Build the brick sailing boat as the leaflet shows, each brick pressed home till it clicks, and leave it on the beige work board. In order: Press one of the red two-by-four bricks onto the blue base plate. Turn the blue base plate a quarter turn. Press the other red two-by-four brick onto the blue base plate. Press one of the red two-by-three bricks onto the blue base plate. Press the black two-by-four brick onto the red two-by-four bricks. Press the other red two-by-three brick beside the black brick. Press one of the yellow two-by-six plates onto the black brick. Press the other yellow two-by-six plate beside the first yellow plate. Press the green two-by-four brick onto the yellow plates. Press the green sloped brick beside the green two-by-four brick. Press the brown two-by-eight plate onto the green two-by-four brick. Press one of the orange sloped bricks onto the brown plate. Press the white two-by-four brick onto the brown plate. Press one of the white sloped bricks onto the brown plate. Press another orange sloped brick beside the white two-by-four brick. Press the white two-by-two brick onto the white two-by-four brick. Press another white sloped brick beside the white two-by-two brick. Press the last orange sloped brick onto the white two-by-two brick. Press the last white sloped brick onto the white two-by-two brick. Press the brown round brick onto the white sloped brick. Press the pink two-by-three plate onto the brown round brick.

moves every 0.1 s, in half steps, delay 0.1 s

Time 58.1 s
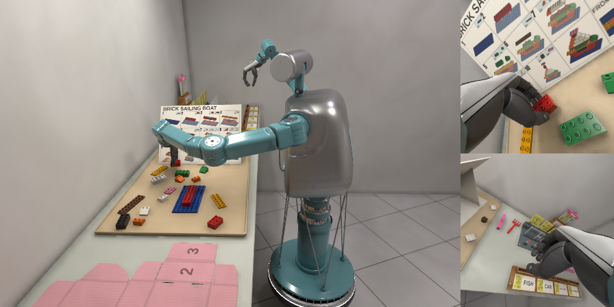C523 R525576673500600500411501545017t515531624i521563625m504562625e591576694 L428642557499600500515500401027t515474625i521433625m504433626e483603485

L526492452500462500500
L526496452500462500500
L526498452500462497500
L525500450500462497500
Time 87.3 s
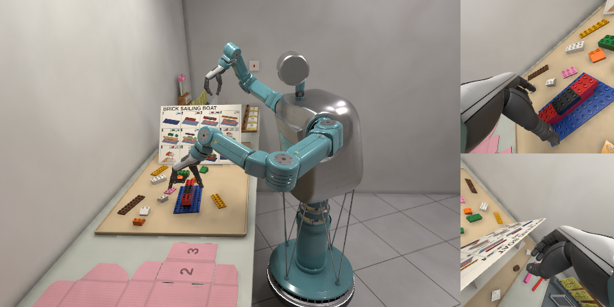C523 R475576622501600500400501495017t515531624i521563625m504562625e522576673 L453634482498600500600502502071t515512623i516395624m506456578e534599436

hold
hold
hold
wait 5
L514506502500498500500t499492502i500509502
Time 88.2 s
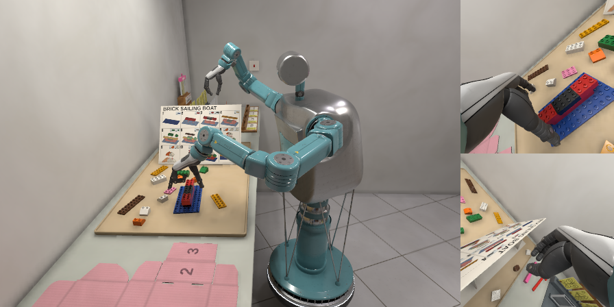C523 R475576622501600500400501495017t515531624i521563625m504562625e522576673 L453634482498600500600502502072t516512623i515394624m506456574e534599436

L532512506500494500500t499487502i500515502
L552520508499486498500t500485500i500517497
L563524510500476497500t500489497i500512493
L571528511500470497500t500491492i500511485
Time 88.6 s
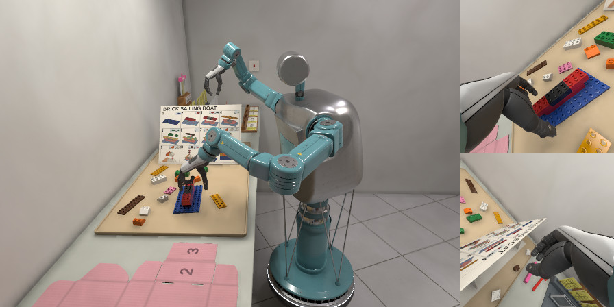C523 R475576622501600500400501495017t515531624i521563625m504562625e522576673 L463638484498600500599502512047t515497624i515413622m506456574e538601433

L574530511500468497500t500490486i501510486
L569528510500470497500t501490485i500503492e508506494
L559524508500474497500t500495491i501503496
L545516506500480497500t500497496i500499500
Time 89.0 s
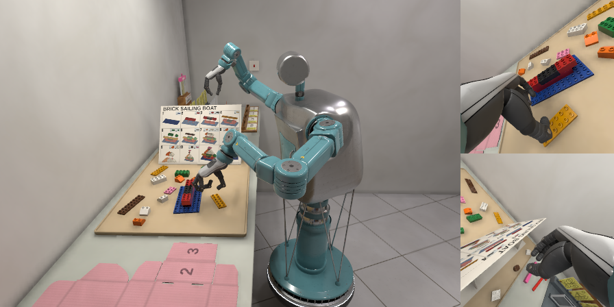C523 R475577622501600500400501495017t515531624i521563625m504562625e522576673 L478643486499600500594501533032t516485609i516421609m506456574e540603432

L532512506500488497500t500495500i501506498m500500499
L516508505t500498498i500501499m500500501
Lt500495499i500504499m500500499
L500500500500500500500t500500498i500499500m500500501
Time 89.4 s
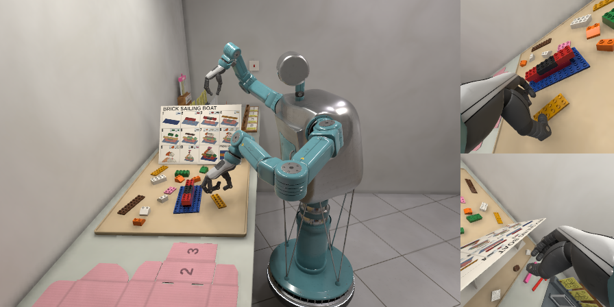C523 R475576622501600500400501495017t515531624i521563625m504562625e522576673 L482645487500600500592500538026t516481607i516425608m506456574e540604432

hold
L500504500
L500522500
L500542500
L500548500
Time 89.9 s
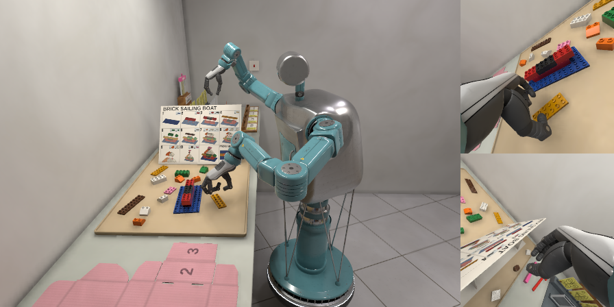C523 R475576622501600500400501495017t515531624i521563625m504562625e522576673 L482648487500600500592500539027t516482606i516424608m506456575e541606432

L500542500
L500530500
L500522500
L500512500
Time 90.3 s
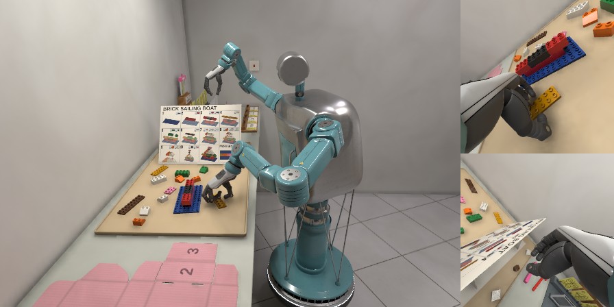C523 R475576622501600500400501495017t515531624i521563625m504562625e522576673 L482656487500600500592500538027t516482606i516424608m506456575e541610432

hold
hold
Lt500498500i500502500
Lt501495500i501505500
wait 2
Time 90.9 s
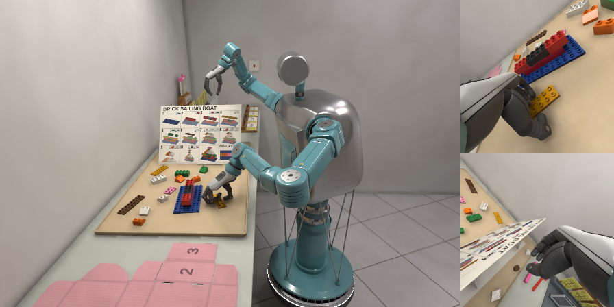C523 R475577622501600500400501495017t515531624i521563625m504562625e522576673 L482657487500600500592500539024t516480606i517426607m506456575e541610432

Li500504501
Li500504501
Lt500498500i500504501
Lt500497500i500505500
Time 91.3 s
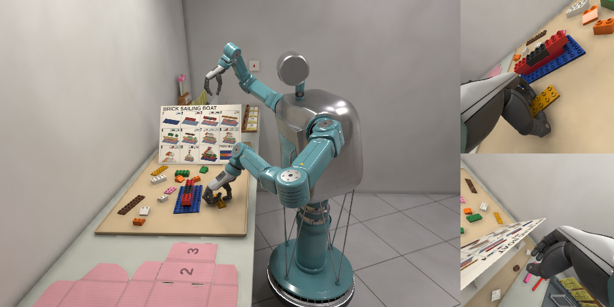C523 R475576622501600500400501495017t515531624i521563625m504562625e522576673 L482657487500600500592500539019t517477606i517430607m506456575e541610432

Lt500496500
Li501505500
Lt500499499i500502499m500500499
Lt501495498i501506498m500500497
Lt501491497i502510496
Lt501490497m500500497
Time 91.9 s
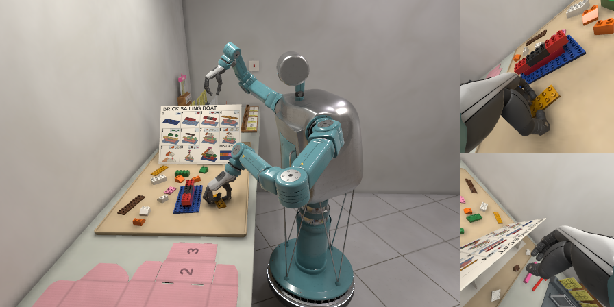C523 R475576622501600500400501495017t515531624i521563625m504562625e522576673 L482657487500600500592500539016t517475606i518432607m506456572e541610432

Lt501489497i502512496m500500497
Lm500500497
Lm500500497
L501504502t501489496m500500497
hold
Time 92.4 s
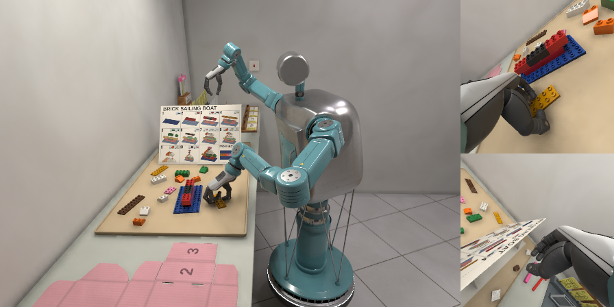C523 R475576622501600500400501495017t515531624i521563625m504562625e522576673 L482657487500600500592500539015t517475606i518432607m506456568e541610432

Lm500500497
hold
Lm500500497
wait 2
Lm500499499
hold
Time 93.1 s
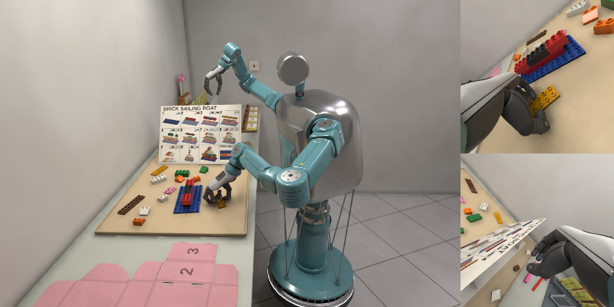C523 R475576622501600500400501495017t515531624i521563625m504562625e522576673 L482657487500600500592500539016t517475606i518432607m506455563e541610432

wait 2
L501502502
L501494502
L500484503
L494470505500504500500e493480500
L486462508500508500500
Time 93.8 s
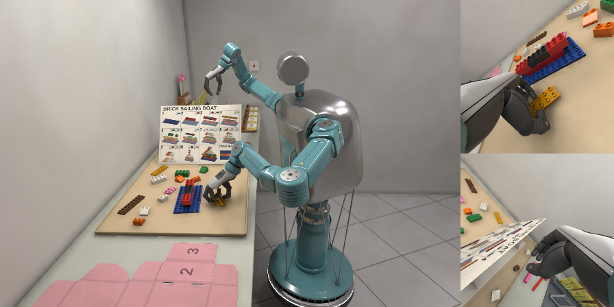C523 R475576622501600500400501495017t515531624i521563625m504562625e522576673 L482653487500600500593500537016t517475607i518433608m506455563e541608432

L467454520500514500500
L449452532500520500500
L435454540500522500500
L427458543500522500500
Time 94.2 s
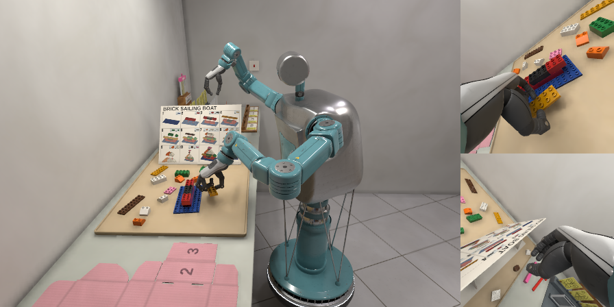C523 R475576622501600500400501495017t515531624i521563625m504562625e522576673 L472644493501600500597499525016t517475607i518433608m506455563e534604437

L423462547500524500500
L425470547500524500500
L436486539501520502500e465486540
L452502529500514503500
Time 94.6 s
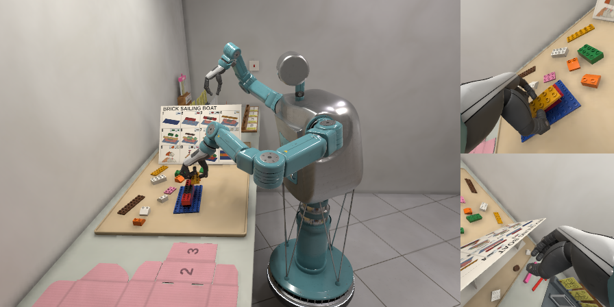C523 R475577622501600500400501495017t515531624i521563625m504562625e522576673 L456637503501600500600499509016t517475607i518433608m506455563e524600447

L471516518501510502500
L488522507501506502500
L497516500
L500506500
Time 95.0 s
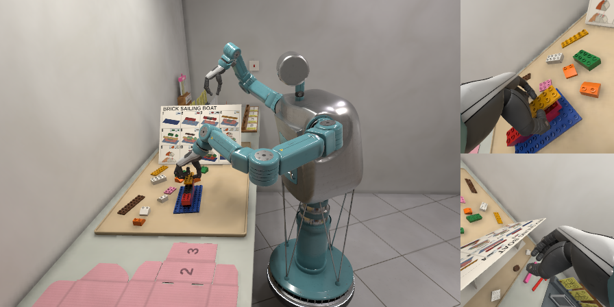C523 R475576622501600500400501495017t515531624i521563625m504562625e522576673 L452641505500600500600500504016t517475607i518433608m506455563e522602449

hold
hold
L499510498504500499500
L498518497507502500500
L498518497
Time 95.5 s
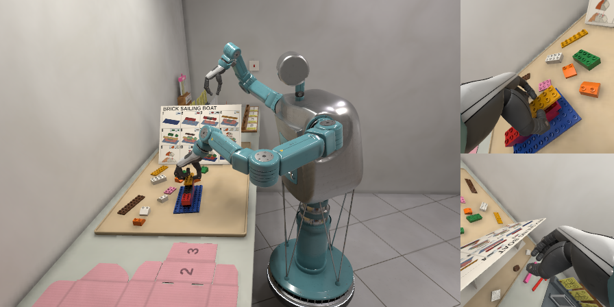C523 R475576622501600500400501495017t515531624i521563625m504562625e522576673 L452642505501600502600499503016t517475607i518433608m506455563e523603448

L499514498
L500508500
hold
L501502502502500499500
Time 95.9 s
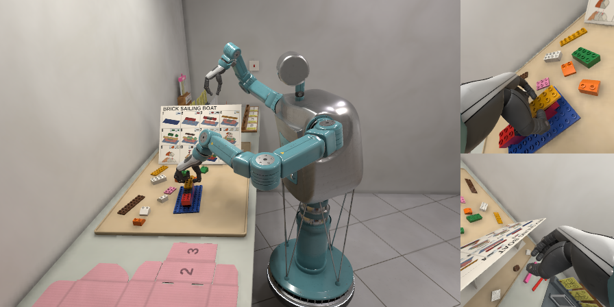C523 R475576622501600500400501495017t515531624i521563625m504562625e522576673 L452645505500600503600500503016t517475607i518433608m506455563e524604448

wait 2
L501504502t500491497i501509497
Lt500497499i500503499
Lt500501500i500499500
Lt500502500
L500504500t500503500i500498500
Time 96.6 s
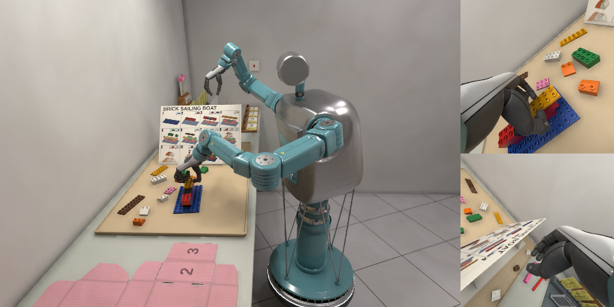C523 R475576622501600500400501495017t515531624i521563625m504562625e522576673 L452645505501600504600499503017t517475607i517432608m506455563e524604448

Lt500503500i500498500
L499496496t500504500i500496500
L500488493498500501500t500497500i500503500m500501511
L500480490496500501500t501490500i501510500
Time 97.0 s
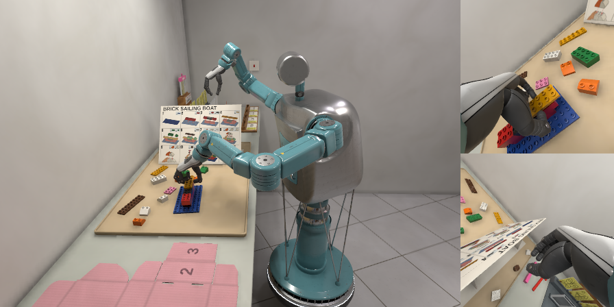C523 R475576622501600500400501495017t515531624i521563625m504562625e522576673 L452645505501600504600499503022t517479607i517429608m506455563e524604448

L501478489493500500500t501488500i501512500
L501486492t501490500i501507500
Li500499500
Lt500496500
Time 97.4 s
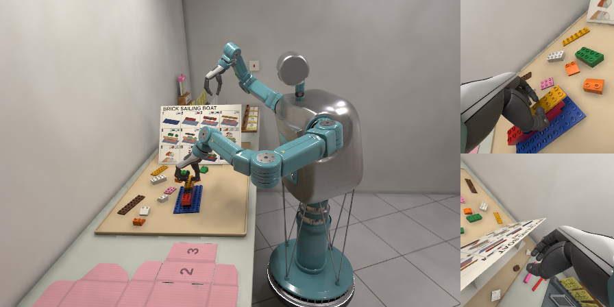C523 R475576622501600500400501495017t515531624i521563625m504562625e522576673 L452641503500600500600500503004t518467607i518439608m506456574e524602447

L500500500t499506499i500503499
Lt499503498i501509497m500500498
Lt500499500i501505500m500500501
Lt500497500m500500501
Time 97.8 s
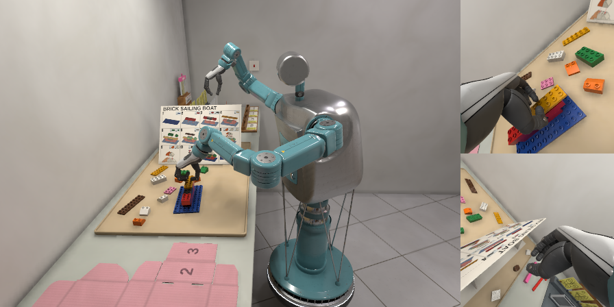C523 R475576622501600500400501495017t515531624i521563625m504562625e522576673 L452641503500600500600500503004t517469606i519443607m506456573e524602447

Lt501497500
L500506500t500500499i500502499
L500514500t501496497i501506497m500500497
L502528499t500501500i500501500m499500500
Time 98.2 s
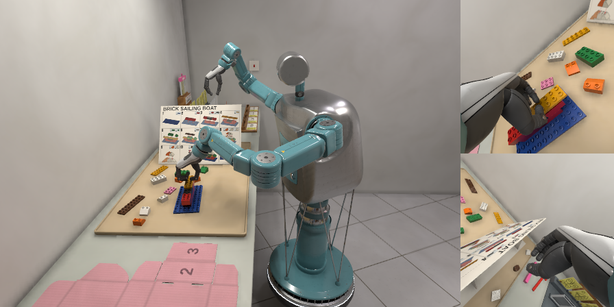C523 R475576622501600500400501495017t515531624i521563625m504562625e522576673 L452642503500600500600500503001t518465606i519443607m506456574e524603447

L506538498t500496499i500502499m500500499
L509544498t500495499i500503499m500500497
L508550497t501494499i501505499
L505544496t501494499i500505500m500500497
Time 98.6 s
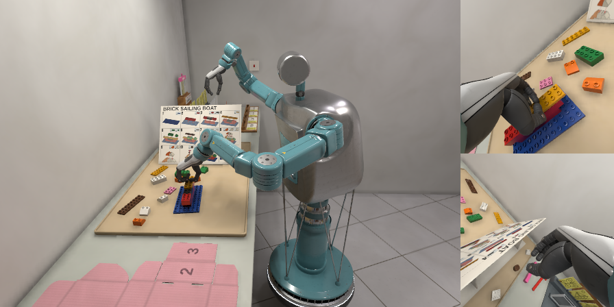C523 R475576622500600500400500495017t515531624i521563625m504562625e522576673 L452644503498600501600502503000t517460602i520448602m506456571e525605447

L505540496t501496501m500500498
L500520497t501499502i500500503m500500499e498498501
L498498497t501505504i499494505m500500502e495486504
L498480497498498497500t500509505i498490505m500499503
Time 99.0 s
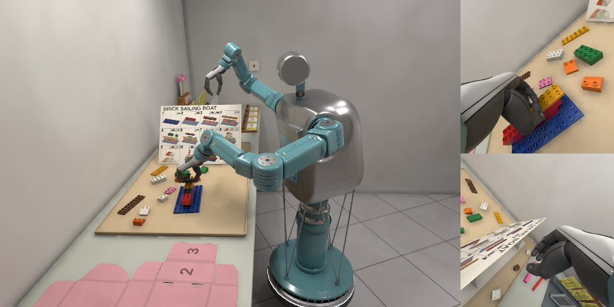C523 R475577622501600500400501495017t515531624i521563625m504562625e522576673 L452644503499600501600501503000t518460602i520448603m506456569e524603447

L499464498i498489504m500499503
L500470500m500500502
Lt500502500m500500502
hold
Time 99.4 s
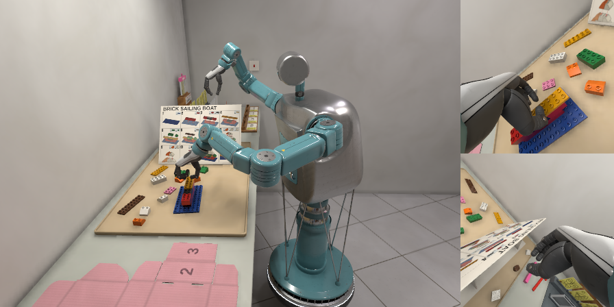C523 R475576622500600500400500495017t515531624i521563625m504562625e522576673 L452639503500600500600500504007t518468607i518437608m506456573e524601447

Lm500500501
L497500502t500503500i500497500m500501501
L482500506500502500500t499509500i499492500
L461500512500504500500t499513502i498487500
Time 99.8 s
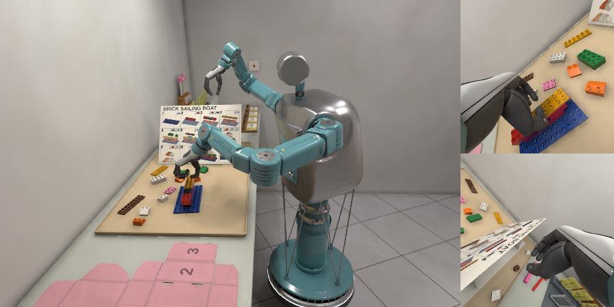C523 R475576622501600500400501495017t515531624i521563625m504562625e522576673 L450639503500600500600500503011t518472606i518434608m506456574e523601449

L436500519500510500500t498511502
L418502525500516500500t498506500
L408508528500520500500
L406514529500522503500t500501499
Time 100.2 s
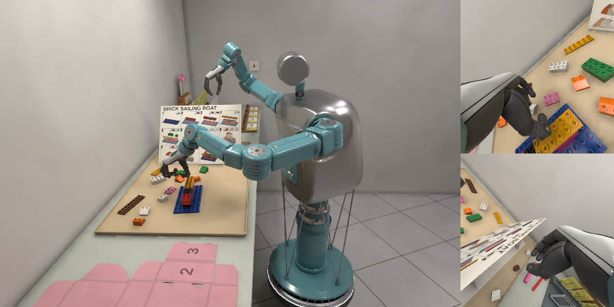C523 R475576622501600500400501495017t515531624i521563625m504562625e522576673 L434639508501600500600499493027t515482607i516424608m506457574e515600461

L424528523500518503500
L451540515500514503500
L475530507
hold
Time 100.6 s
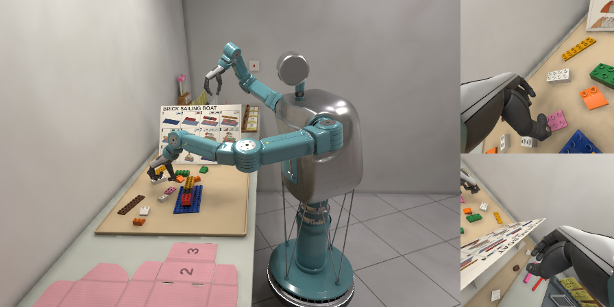C523 R475576622501600500400501495017t515531624i521563625m504562625e522576673 L423645512501600500598499482027t516482607i516424608m506457574e511602474

hold
hold
B500500499
B503500489
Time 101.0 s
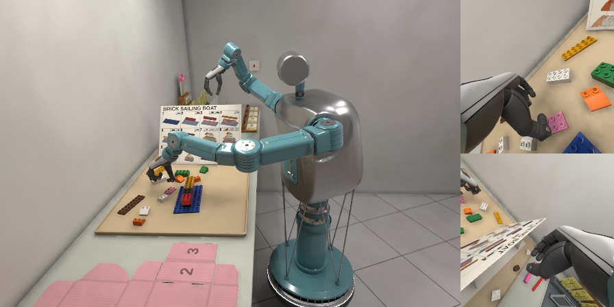C523 R475576622501600500400501495017t515531624i521563625m504562625e522576673 L422645512500600500598500482027t516483607i516424608m506457574e511602474

B507499473
B511498456
B513498445
B514498441
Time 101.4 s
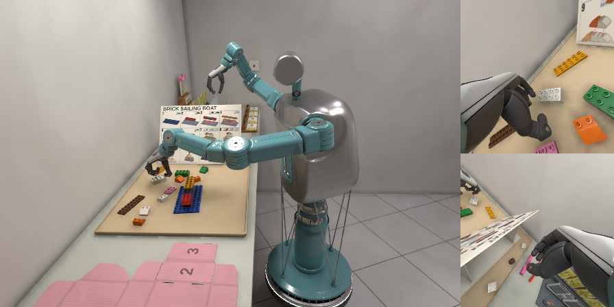C523 R479577636501600500400501507017t515531624i521563625m504562625e533576681 L414646533500600500595500470028t516483607i516424608m506457574e497602485

B514498445
B512499455
B507500471
hold
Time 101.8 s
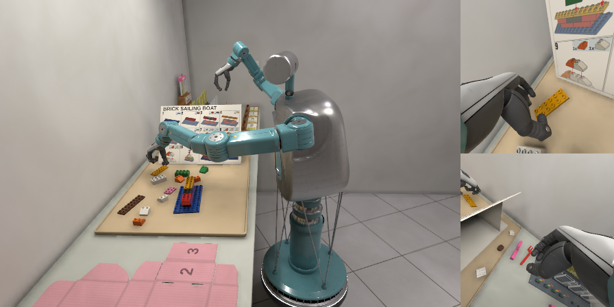C523 R486577652501600500402501521017t515531624i521563625m504562625e546576688 L407646559500600499590500457028t516483607i516424608m506457574e483602500

hold
hold
hold
hold
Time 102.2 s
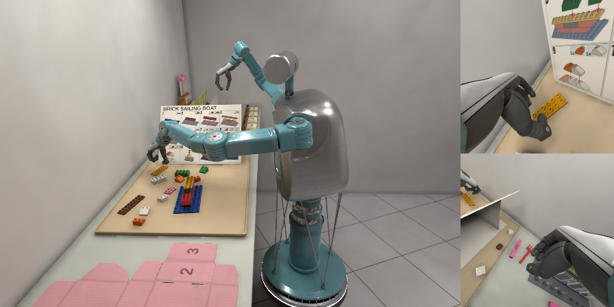C523 R487576651501600500402501521017t515531624i521563625m504562625e546576688 L408645558500600500590500457028t516483607i516424608m506457574e483602499

hold
hold
L500504500
L498522501
L497542500
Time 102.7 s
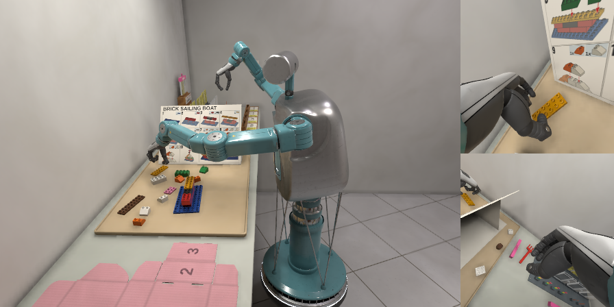C523 R487576651501600500402501521017t515531624i521563625m504562625e546576688 L407647558500600500590500457028t516483607i516424608m506457574e483603500

L497546500
L497538500t501497500i501503500
L498530501500502500500t501495500i501505500
L498522501i501505500
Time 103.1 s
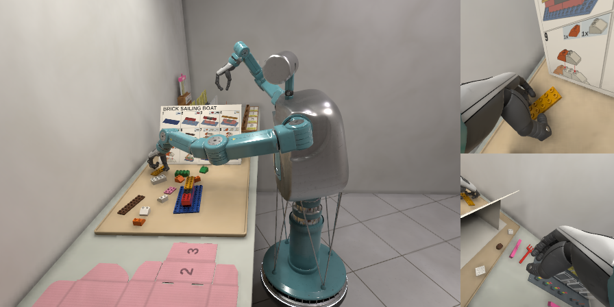C523 R487576651501600500402501521017t515531624i521563625m504562625e546576688 L407656558500600500590500457024t516480607i517426608m506457574e484607501

L500512500i500505500
Lt500498500i500505500
hold
Lt500503500i501505500
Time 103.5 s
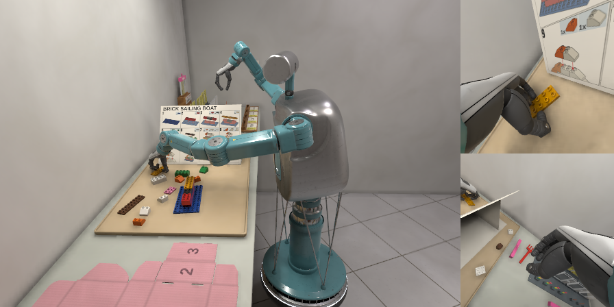C523 R487576651500600500402501521017t515531624i521563625m504562625e546576688 L407656558500600500590500456019t517478607i517431607m506457574e484608501

Li501505500
hold
Li500505500
Lt500498500i500501500
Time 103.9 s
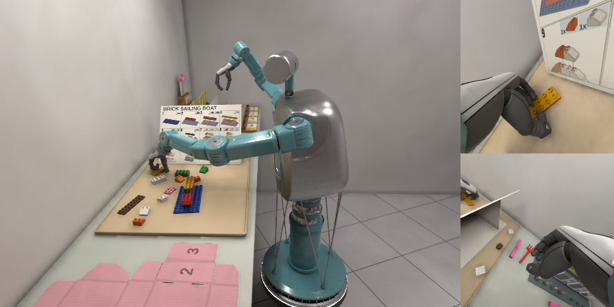C523 R487576651501600500402501521017t515531624i521563625m504562625e546576688 L407657558500600500590500457019t516480606i518435607m506457574e484608501

Lt500493499i500504498m500500498
Lt501489497i502508496m500500497
Lt501489497i502509496m500500497
Lt501489496i502512495m500500497
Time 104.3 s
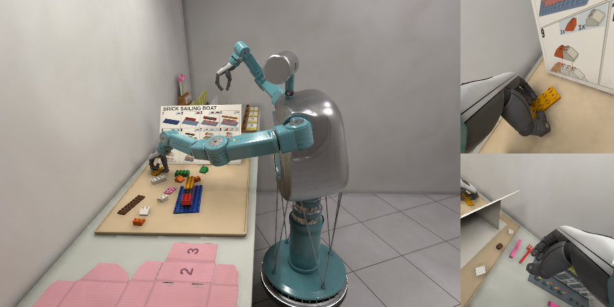C523 R487576651500600500402500521017t515531624i521563625m504562625e546576688 L407657558500600500590500456016t517477607i518435607m506457572e484608501

Lm500500497
L498504501m500500497
L498496501m500500497
L500482500
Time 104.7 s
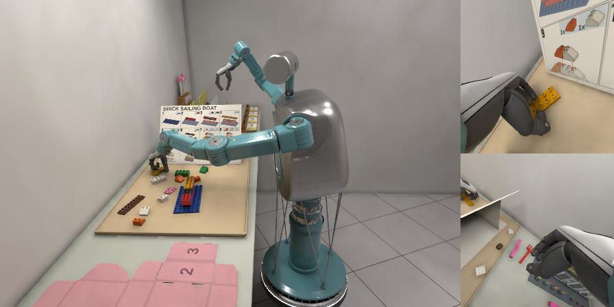C523 R487576651501600500402501521017t515531624i521563625m504562625e546576688 L407656558500600500590500456016t517476607i517434608m506457568e484608501

L500462497500496500500m500500497
L504448489500492500500
L518438471500490500500m500500497
L533438447500486500500e502474420
